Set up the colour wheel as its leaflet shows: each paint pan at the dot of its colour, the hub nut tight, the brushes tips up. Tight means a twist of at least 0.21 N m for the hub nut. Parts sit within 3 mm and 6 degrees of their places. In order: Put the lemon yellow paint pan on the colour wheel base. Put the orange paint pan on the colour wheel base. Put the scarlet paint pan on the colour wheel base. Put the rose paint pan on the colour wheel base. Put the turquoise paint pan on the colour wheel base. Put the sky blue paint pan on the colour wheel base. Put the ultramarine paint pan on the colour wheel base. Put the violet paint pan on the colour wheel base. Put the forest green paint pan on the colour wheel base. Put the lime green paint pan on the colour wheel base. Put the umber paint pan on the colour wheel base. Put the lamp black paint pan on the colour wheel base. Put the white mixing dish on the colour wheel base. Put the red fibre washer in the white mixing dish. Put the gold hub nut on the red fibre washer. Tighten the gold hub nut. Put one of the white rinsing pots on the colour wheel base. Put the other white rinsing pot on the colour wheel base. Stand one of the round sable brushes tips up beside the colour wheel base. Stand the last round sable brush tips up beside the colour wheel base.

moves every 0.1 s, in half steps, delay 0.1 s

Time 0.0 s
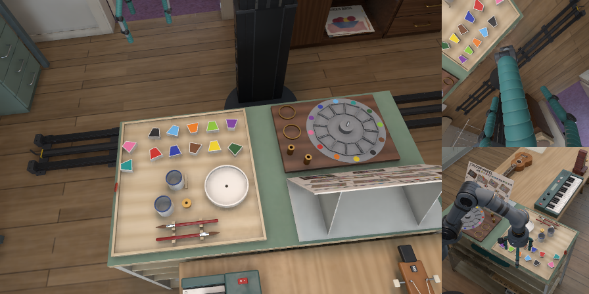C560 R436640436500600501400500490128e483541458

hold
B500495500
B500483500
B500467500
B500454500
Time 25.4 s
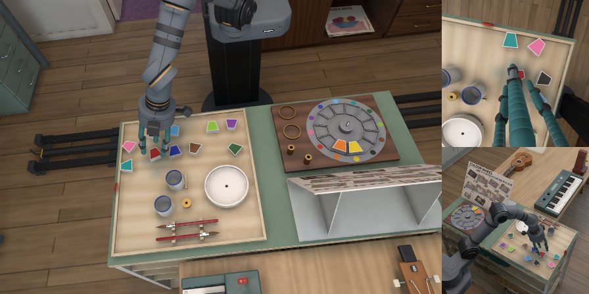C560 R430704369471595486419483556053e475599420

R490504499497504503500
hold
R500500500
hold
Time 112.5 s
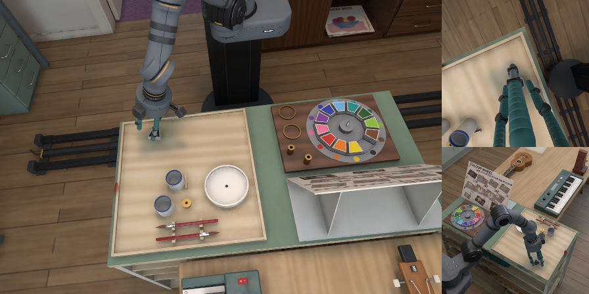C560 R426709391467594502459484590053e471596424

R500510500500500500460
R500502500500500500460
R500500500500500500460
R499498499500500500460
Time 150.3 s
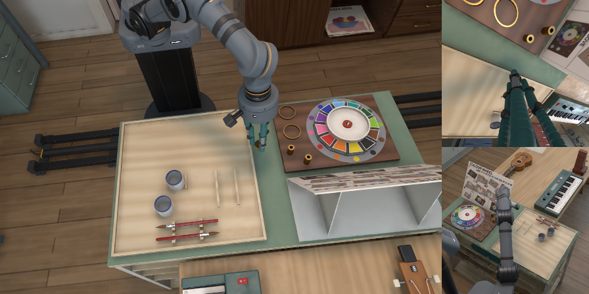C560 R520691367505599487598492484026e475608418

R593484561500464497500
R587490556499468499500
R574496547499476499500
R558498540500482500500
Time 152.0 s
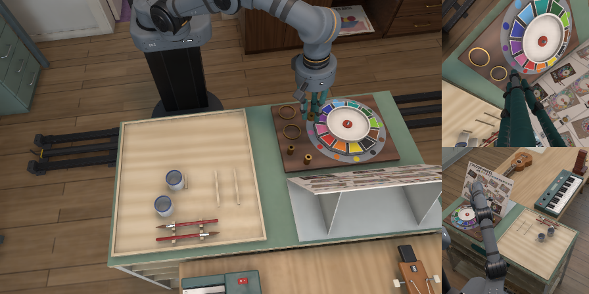C560 R562688385510599488599491514026e510613428

B500556501
B500548500
B500537500
B500522500
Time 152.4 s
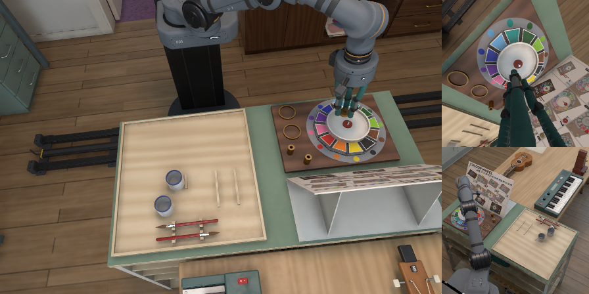C560 R585689387510599488599492514026e531613430

hold
hold
hold
hold
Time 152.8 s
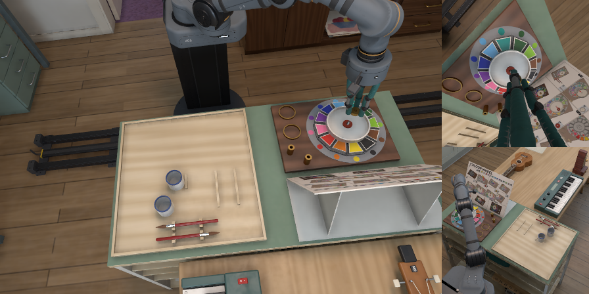C560 R587688387510599488599491514026e532613430

hold
hold
hold
hold
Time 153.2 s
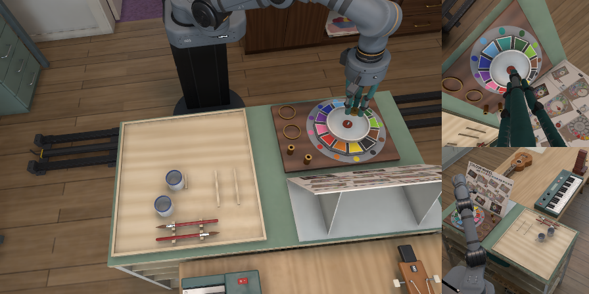C560 R588688387510599488599492514026e533613430

R500508500
R499516499
R497526497
R497532494
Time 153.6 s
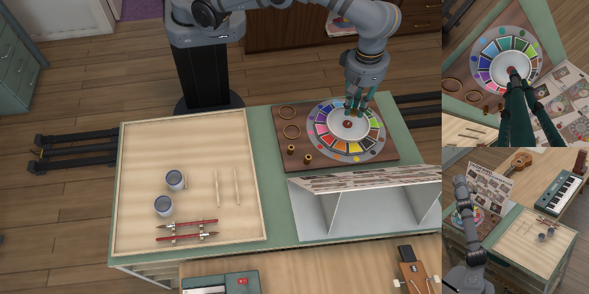C560 R588692387510599488599492514026e533614429

R498530496
R499522499
hold
R500502500
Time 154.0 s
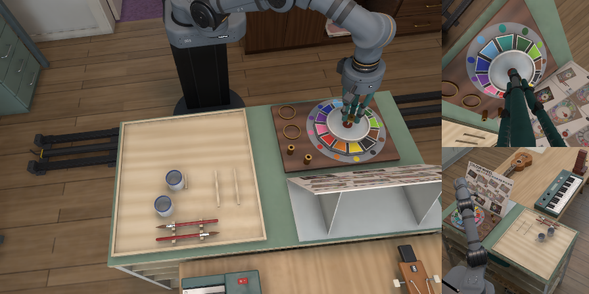C560 R587697386510599488599492514026e533615429

hold
hold
R500504500
R500510500501500501500
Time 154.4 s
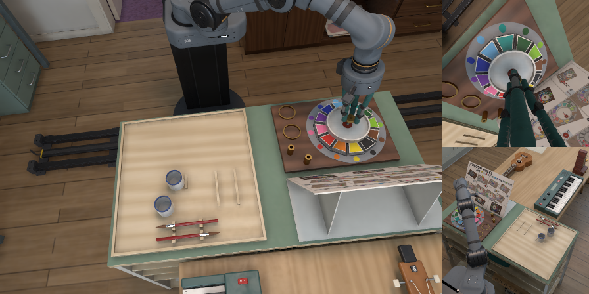C560 R587697386510599488599492514026e533615428

R500516500
R500518500501500501500
R500512500
R500506500
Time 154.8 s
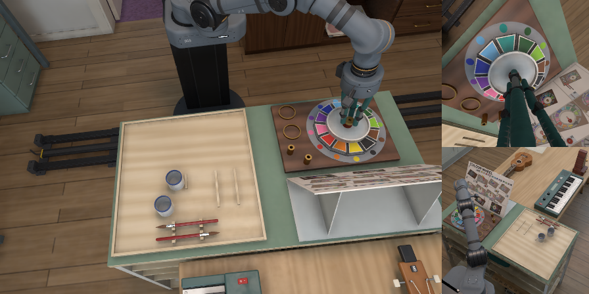C560 R587700386509599490599492514026e534617428

hold
hold
R500500500501516499500
R500500500503538497500
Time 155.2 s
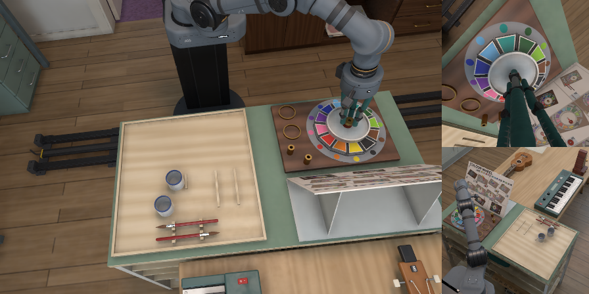C560 R587700386509599489599492510026e534617428

R500500500508570494500
R500500500511596491500
R500500500512608490500
R500502500511610491500
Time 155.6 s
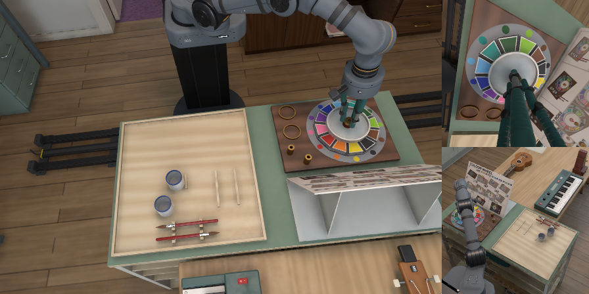C560 R587700386508599490584488448026e535618428

R500502500511610491500
R500502500511610488500
R500502500511612488500
R500500500511612491500
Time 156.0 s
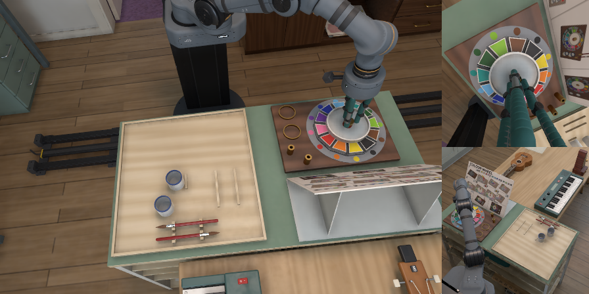C560 R588700386507599491518490402026e536618428

R500500500512612492500
R500500500511610491500
R499500501508610491500
R499502501508612491500
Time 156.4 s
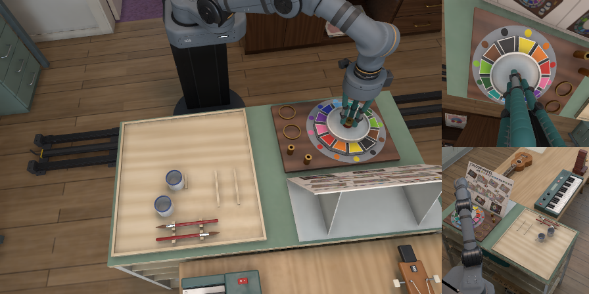C560 R587700386506600492439497421026e538619429

R500502500508612491500
R501502501508610491500
R501502501508610491500
R501502501508612491500
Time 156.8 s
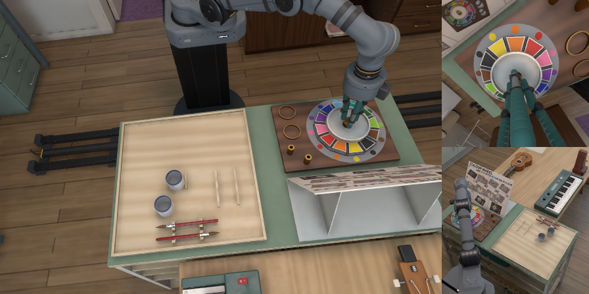C560 R587700386506600492400505492026e539619430

R501502501508612491500
R501502501508610491500
R501500501508610491500
R501500501508612491500
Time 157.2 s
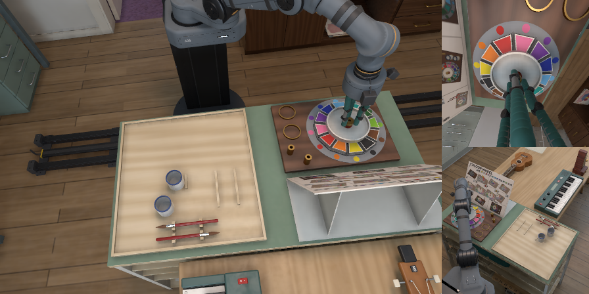C560 R587700386506600492428509568026e540619431

R501500501508612491500
R501500501508610491500
R501500501508610491500
R501500501508612491500
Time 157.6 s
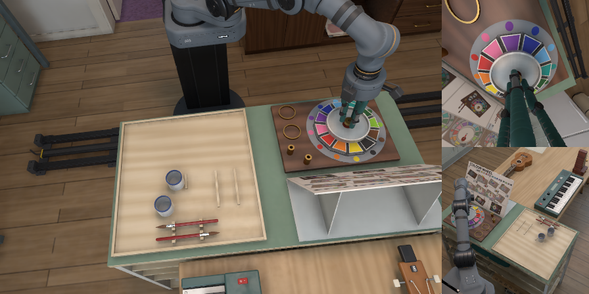C560 R587700386506600493502507600026e541620432

R501500501508612491500
R501500501508608491500
R501500501505586494500e507512510
R501500501504562496500
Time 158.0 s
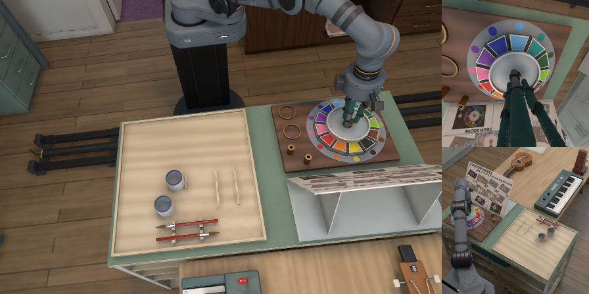C560 R587701386506600493571501571026e542622434

R500500500501532496500
R500500500500510497500
hold
R500500500500500500500
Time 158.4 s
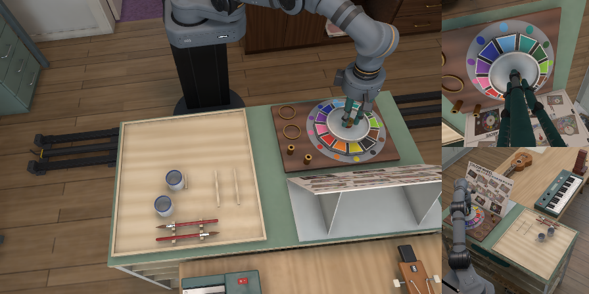C560 R587701386506600492580500559026e542622435

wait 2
R500500500499482501510
R500500500497462503509
R500500500496430504500
R501500499493402507500
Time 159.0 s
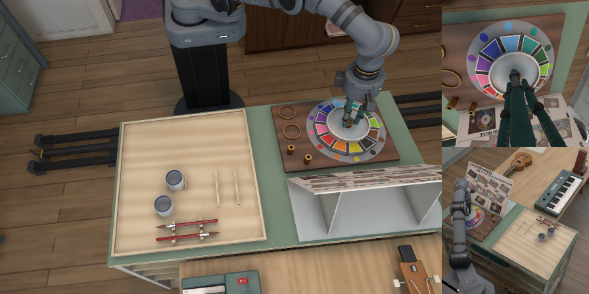C560 R587701386506600492567502574033e542621434

R501500499493390507500
R500500500493388507500
R499498499492386506500
R500498500492386506500
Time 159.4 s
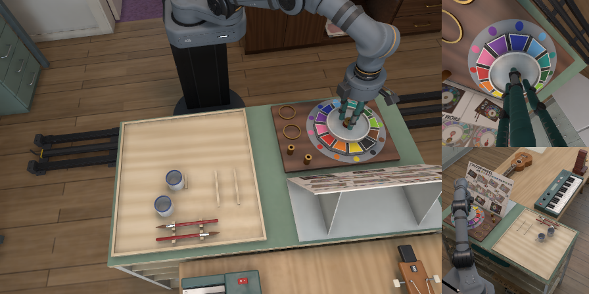C560 R587701386506600493492508599035e541619432

R500500500492386509500
R501500499492388509500
R500500500493388507500
R500500500493386507500
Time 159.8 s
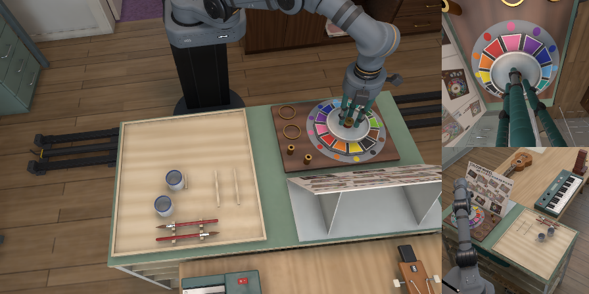C560 R588701386506600492414509550035e540619430

R500500500493386507500
R500500500493388507500
R500500500493388507500
R500500500493386507500
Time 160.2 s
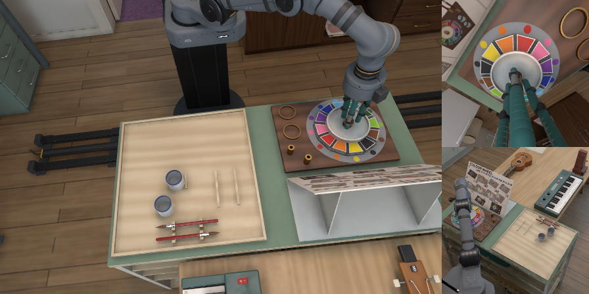C560 R588701386506600492403504478035e538619429

R500500500493386507500
R500500500493386507500
R500502500492386509500
R499502499492388509500
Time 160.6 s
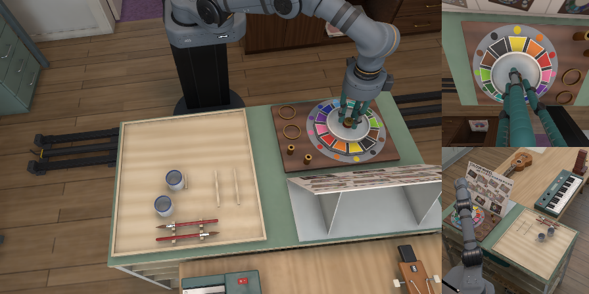C560 R587701386506600493462495408035e537620428

R500500500493388507500
R500498500493386507500
R499500501493386507500
R500500500492388509500
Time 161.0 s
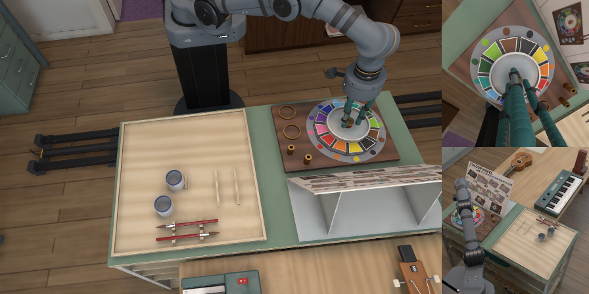C560 R588700386506600493535491407035e537621427

R500500500490388507500
R501500501493386507500
R499500499493386507500
R500502500493392507500
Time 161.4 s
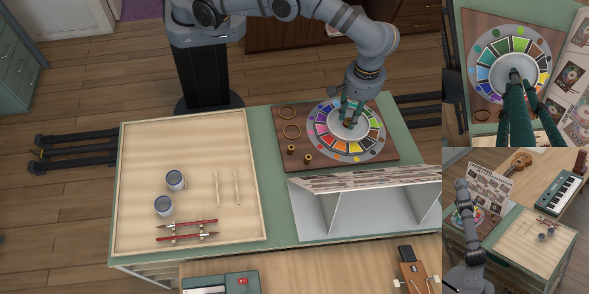C560 R587700386506600493593492465035e536621426

R500502500495412506500
R500500500496438504500
R499500499497468503500
R500500500
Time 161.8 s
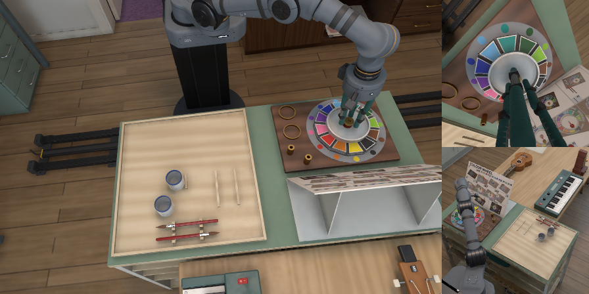C560 R587701386506600493597496523035e536622426

R500500500500498500500
hold
R500500500
R500500500500504500465
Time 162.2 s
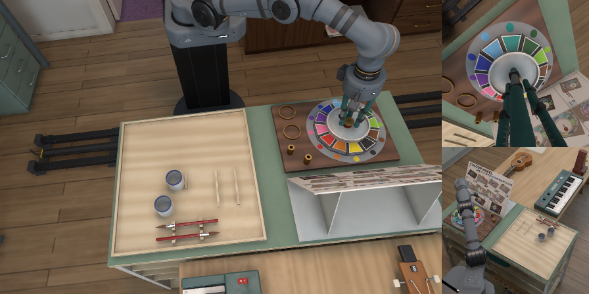C560 R587701386506600493597496524035e536622426

R500500500501518499500
R500500500503536497500
R500500500504568496500
R500500503507598493500
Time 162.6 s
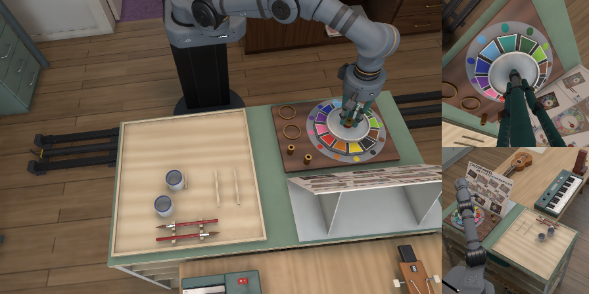C560 R587701386506600493600494505026e536622426

R500500503507610493500
R501500501508612491500
R501500501508612491500
R501500501510614490500
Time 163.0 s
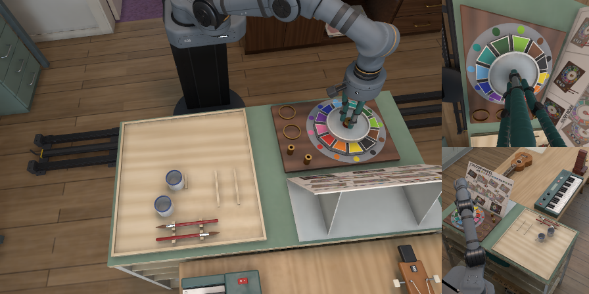C560 R587701386505600492571490430026e537621427

R501500501510614490500
R501498501508612491500
R501498501508612491500
R501498501508612491500
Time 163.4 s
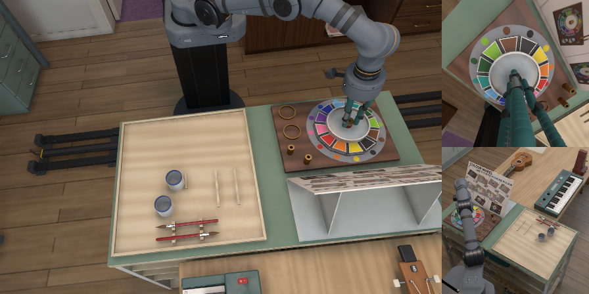C560 R587701386505600492495493400026e538620428

R501498501507612490500
R501498501507614490500
R503498500507614490500
R503498500508612491500
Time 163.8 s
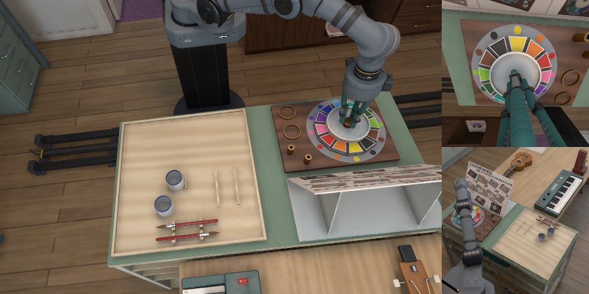C560 R587701386505600493421500438026e538620428

R503498500507612490500
R501498499507612490500
R501500499507612490500
R501500499508612491500
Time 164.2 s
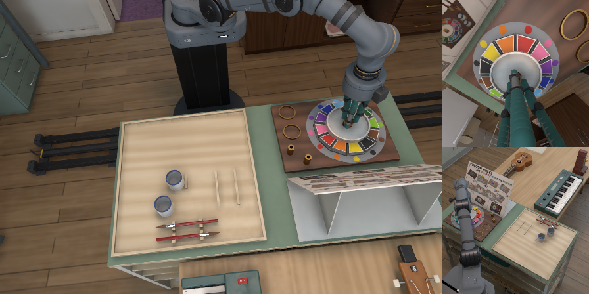C560 R587701386506600493402507517026e539619430

R501500499508614491500
R501500499508614491500e509502511
R500500500508612491500
R500500500508612491500
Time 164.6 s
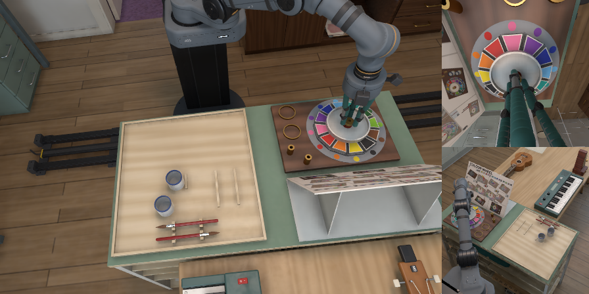C560 R588701386506600493448509585026e541619431

R500500500508614491500
R500500500507612493500
R500500500507612493500
R500500500508608491500
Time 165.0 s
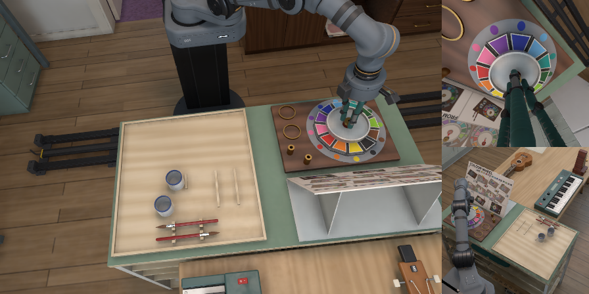C560 R588701386506600492529506595026e542621433

R500500500507588493500
R500500500504562496500
R499500501503534497500
hold
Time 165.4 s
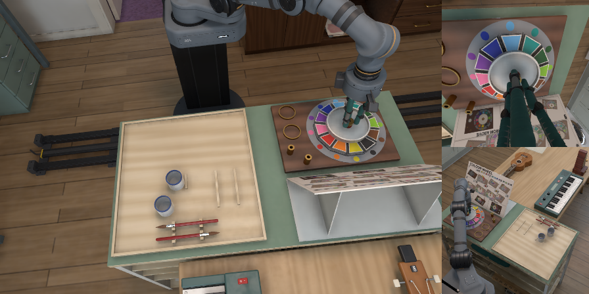C560 R588701386506600493577500564026e542622434

hold
R499500501499482501510
R499500501497460503509
R500500500496428504500
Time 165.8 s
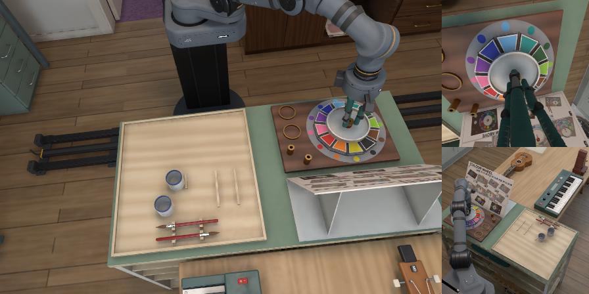C560 R587701386506600493573501568030e542621433

R501500499492402506500
R500500497492390506500
R501498501493388507500
R500500500492388509500
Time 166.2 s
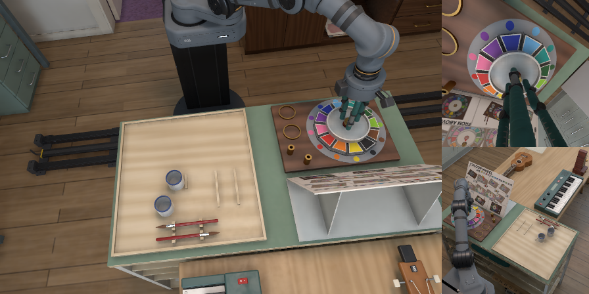C560 R587701386506600493509507599035e541620432

R500502500492388509500
R500500500493388507500
R500500500493386507500
R499500499493386507500
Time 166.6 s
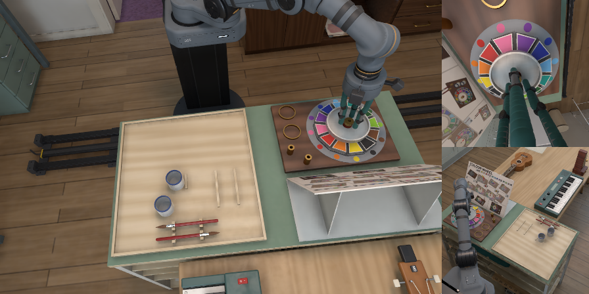C560 R588701386506600492432509573035e540619430

R500500500493388507500
R500500500493388507500
R500500500493388507500
R500500500493388507500
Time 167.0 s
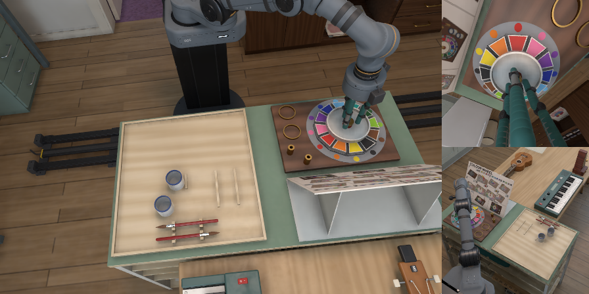C560 R587701386506600492400506496035e538619429

R500500500493388507500
R500500500493386507500
R500500500493386507500
R500500500493388507500
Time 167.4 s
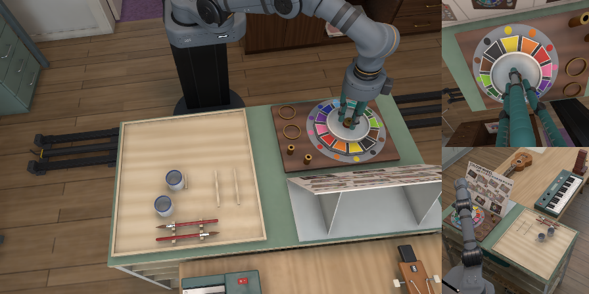C560 R587701386506600493445497417035e537620428

R500500500493388507500
R500500500490388507500
R500500500490388507500
R500500500492388509500
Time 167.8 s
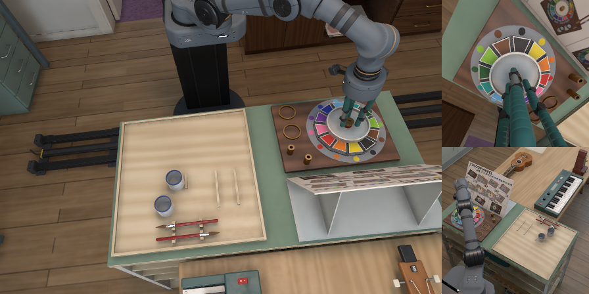C560 R588701386506599492515491402035e536620427

R500500500495386509500
R500500500493386507500
R497500500492388509500
R500500500492388509500
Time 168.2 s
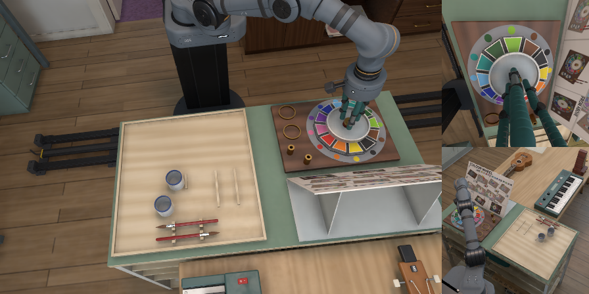C560 R587701386506600493584491447035e536621427

R501500501493392507500
R500502500495412506500
R499500499496438504500
R500500500497466503500
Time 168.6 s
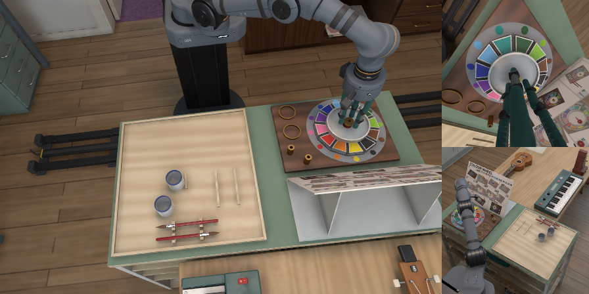C560 R587701386506600493598496520035e536622426

hold
hold
hold
R500500500501518499465
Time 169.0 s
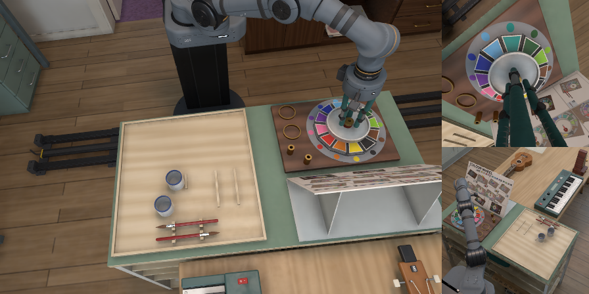C560 R587701386506600492597496525035e536622426

R500500500503540497500
R500500500505570494500
R500500500507596493500
R500500500507610493500
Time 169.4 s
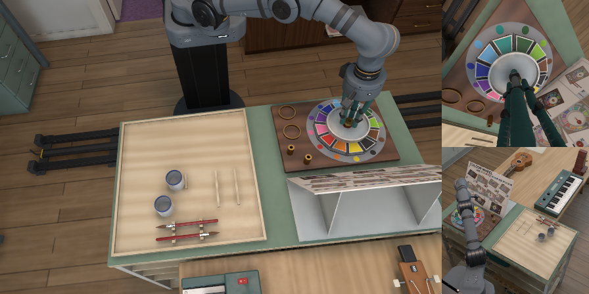C560 R588701386506600493599493486026e536621426

R500500500507612493500
R500500500508612491500
R500500500510614490500
R500500500510614490500
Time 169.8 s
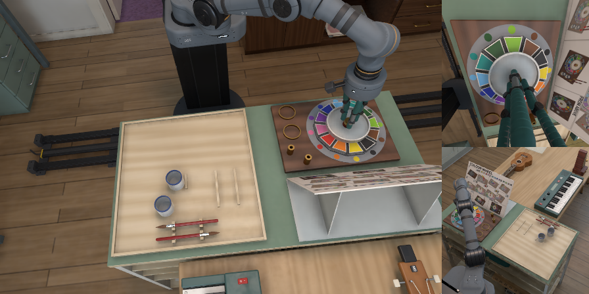C560 R588701386506600492546491412026e537621427

R500500500508612491500
R500500500508612491500
R499500501508612491500
R499500501508612491500
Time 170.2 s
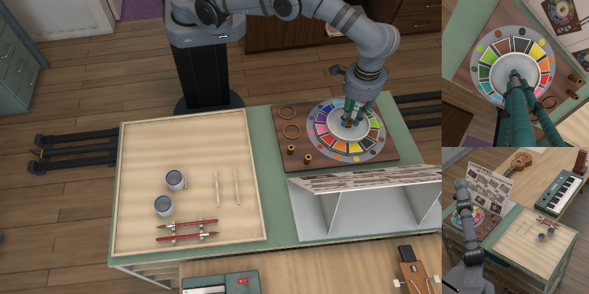C560 R587701386506600492465495407026e537620428

R500500503508614491500
R500500503508614491500
R501500501508612491500
R501500501508612491500
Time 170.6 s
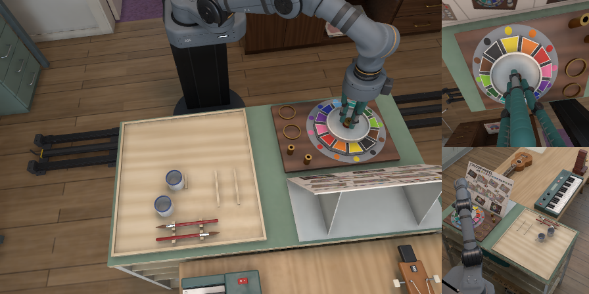C560 R587701386506600492407503465026e538619428

R501500501508612491500
R501500501508612491500
R501500501507612490500
R501500501507612490500
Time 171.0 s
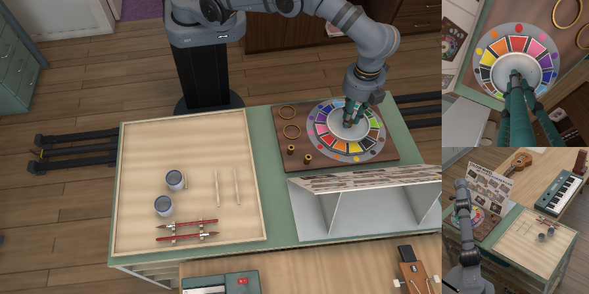C560 R587701386505600493407508536026e539619430

R501500501508614491500
R501498501508614491500e509504511
R501498501508612491500
R501498501507612490500
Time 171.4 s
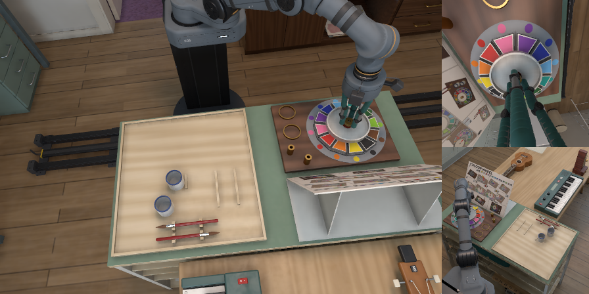C560 R587701386506600493466509594026e541620431

R503498500508612491500
R503500500508612491500
R501500499507608493500
R501498499504588493500
